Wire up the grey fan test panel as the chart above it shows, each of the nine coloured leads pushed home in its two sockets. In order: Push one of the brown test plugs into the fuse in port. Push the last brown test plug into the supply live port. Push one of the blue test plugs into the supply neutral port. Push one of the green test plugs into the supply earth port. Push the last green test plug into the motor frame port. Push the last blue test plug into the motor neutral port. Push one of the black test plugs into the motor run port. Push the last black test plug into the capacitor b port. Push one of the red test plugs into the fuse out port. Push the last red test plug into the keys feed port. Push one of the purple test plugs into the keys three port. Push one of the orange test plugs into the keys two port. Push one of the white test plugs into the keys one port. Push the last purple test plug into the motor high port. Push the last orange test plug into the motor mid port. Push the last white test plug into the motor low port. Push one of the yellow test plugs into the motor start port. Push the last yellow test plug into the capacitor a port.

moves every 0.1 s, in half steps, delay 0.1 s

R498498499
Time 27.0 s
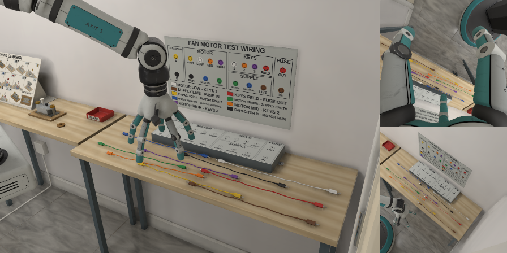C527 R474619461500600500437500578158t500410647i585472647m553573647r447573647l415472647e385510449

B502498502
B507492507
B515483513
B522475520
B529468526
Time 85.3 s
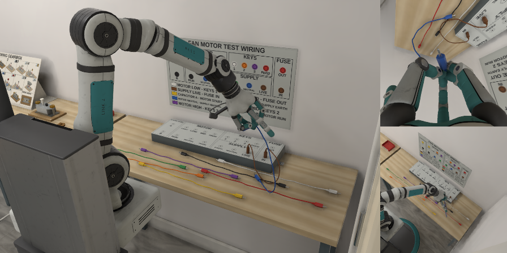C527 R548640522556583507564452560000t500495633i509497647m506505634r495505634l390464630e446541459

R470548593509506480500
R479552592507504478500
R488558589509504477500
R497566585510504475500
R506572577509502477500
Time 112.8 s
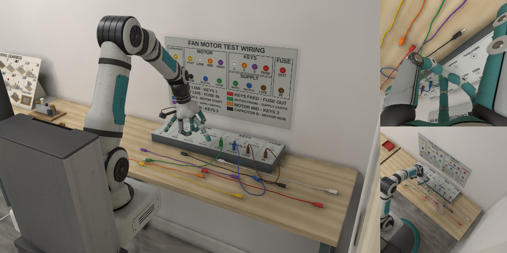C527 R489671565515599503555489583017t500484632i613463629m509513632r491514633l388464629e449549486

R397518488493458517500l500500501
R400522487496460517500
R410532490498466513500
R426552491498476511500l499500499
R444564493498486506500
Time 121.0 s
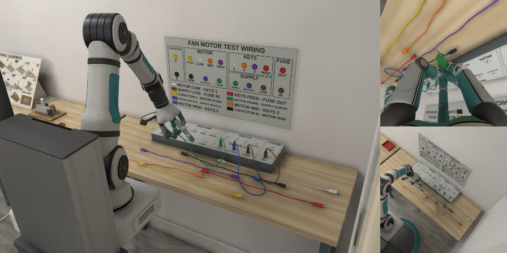C527 R482669565539592506556472578000t500496632i508497646m506506634r495506633l388464629e442547484

R575474507523532455500m488486484
R576478513523528455500
R577486521521522459500
R580496535519516462500
R577514540515510467500i498501498
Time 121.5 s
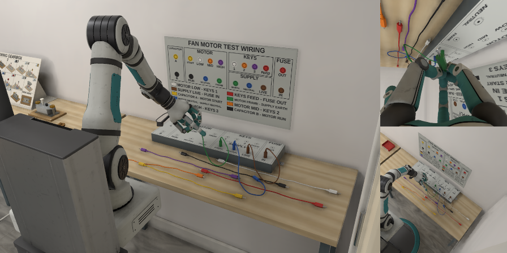C527 R504664571571569509555437555000t500496632i507497646m506506634r495506633l388464629e444552492

R565536537510504475500i497502497
R546546524505502482500i495502496
R527544511i492503495
R512532501i490502494
R504514498i487502493
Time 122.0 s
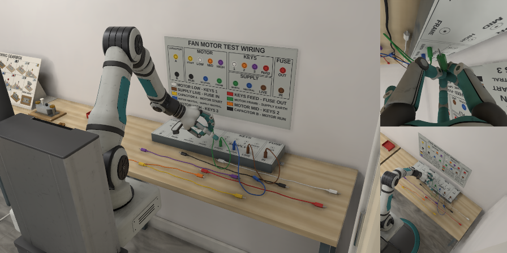C527 R515674577580559510547427550000t500496632i508498646m506506634r495506633l388464629e449561505

hold
Ri488501494
hold
Ri506497501
hold
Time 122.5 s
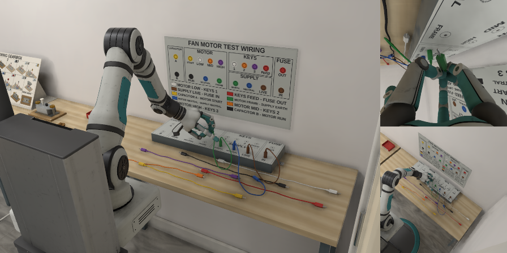C527 R515674577580559510547427550000t500496632i510497647m506506634r495505633l388464629e449561505

Ri507497501
Ri507498500
Ri507498500
Ri507498500
Ri507498500
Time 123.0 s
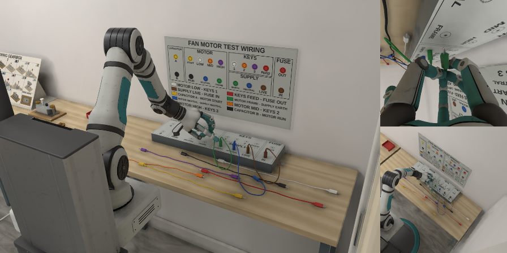C527 R515675577580559510547427550000t500496632i519494647m506506634r495505633l388464629e449561505

Ri507498499
Ri507498499
Ri506498500
hold
hold
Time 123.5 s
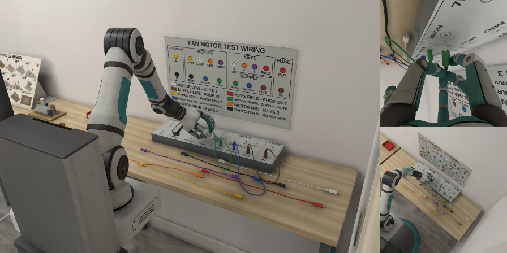C527 R515675577580559510547427550000t500495633i528491646m506505633r495505633l388464629e449561505

hold
R503508499
R506516502
R504516501
R501508498
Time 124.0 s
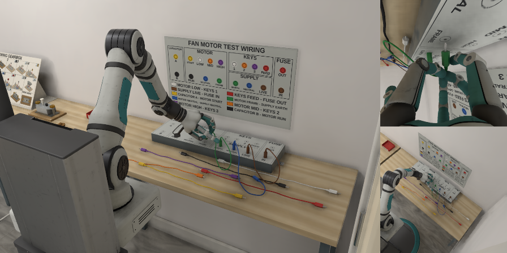C527 R516677578580559510547427550000t500495633i529491646m506505633r495505633l388464629e449563507

R499504497
R499504497
hold
hold
hold
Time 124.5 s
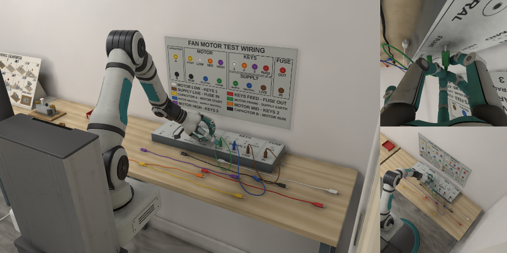C527 R516678578580559510547427550000t500495633i529491646m506505633r495505633l388464629e450564508

hold
hold
hold
R494496498
R486494500
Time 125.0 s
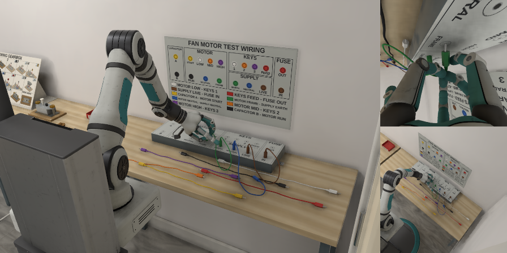C527 R515678578580559510547427550000t500495632i529491646m506505633r495505633l388464629e449564507

R480492501
R480494501
R480496501
R481498499
R488502499
